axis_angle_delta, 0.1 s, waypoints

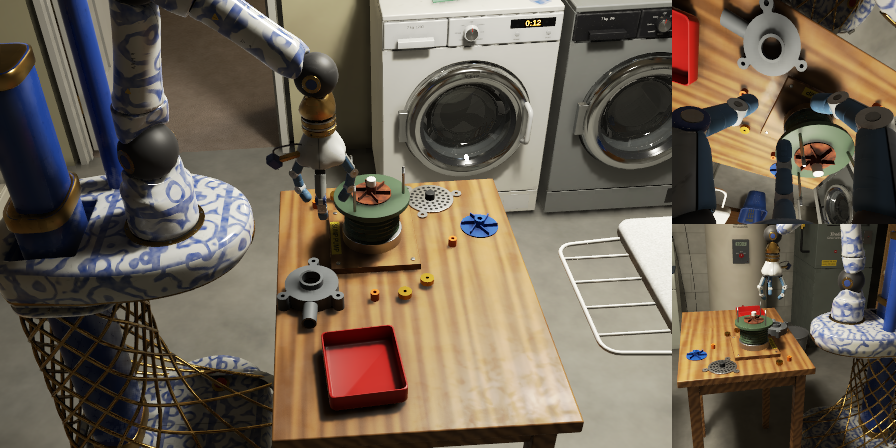R 384 -84 991, 0 -1 -100, 7 100 -1, 59, tips 0 -37 146, 33 19 146, -33 19 146. Base. Camera 410 -1197 1784, -1 80 -61, 100 -3 -4

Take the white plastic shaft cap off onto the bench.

position: 2.9 3.4 2.2; rotation: 0.15 -0.05 0.99 3.1; gripper: 5.9; thumb: 0.0 0.1 0.0; index: 0.1 0.1 0.0; middle: -0.1 0.0 0.0
base: 0.0 0.0 0.0
